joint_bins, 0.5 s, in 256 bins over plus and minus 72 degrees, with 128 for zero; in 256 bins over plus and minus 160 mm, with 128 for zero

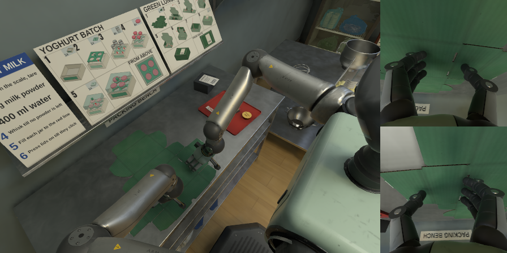R joints 94 19 -127 112 -56 -33 91, 506 -97 29, 41 -2 -91, 3 100 -1, 72, tips 0 -46 145, 23 45 147, 0 44 147, -23 44 147. L joints 88 32 -118 112 -58 -35 76, 516 142 30, 40 0 -91, 1 100 0, 72, tips 0 46 145, 23 -41 146, 0 -44 147, -23 -44 147. Torso joints 758. Base. Camera 174 314 886, 44 -49 -76, -77 -63 -4

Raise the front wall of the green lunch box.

125 142 129 138 129 120 117 147 128 128 128 128 130 128 128 128 128 128 128 128 124 117 130 130 116 124 150 147 128 128 128 128 129 128 128 128 128 128 128 128 130 128 128 128
